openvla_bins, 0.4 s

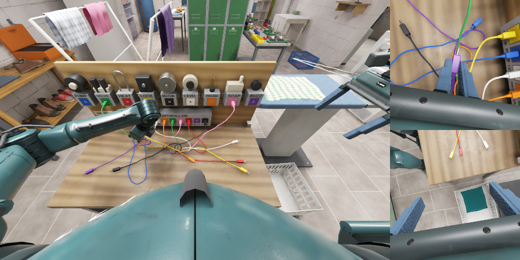R 403 -32 377, -43 61 66, -1 -74 68, 110. L -245 30 578, -47 43 77, 35 -71 61, 12. Base. Head 0 49. Camera 577, 0 -66 -75

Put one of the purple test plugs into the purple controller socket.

128 128 128 128 128 128 255 186 120 143 127 165 170 0 128 128 128 128 128
